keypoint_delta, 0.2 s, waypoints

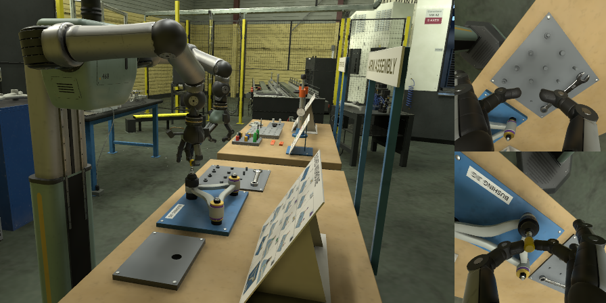R -114 365 1254, -3 100 3, -47 -4 88, 10, tips 0 -16 128, 23 77 145, 0 12 130, -23 77 145. L -25 350 1563, -1 100 1, 89 1 45, 27, tips 0 23 129, 23 -101 131, 0 -21 130, -23 -102 129. Base. Camera 499, 1 24 97, 100 -3 0

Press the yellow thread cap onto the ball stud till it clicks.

R500503500495499510504500491t500506497i500500500m500488493r500500500 L500500500495500498504500502t500499500i500497498m500500500r500501501 B500500500
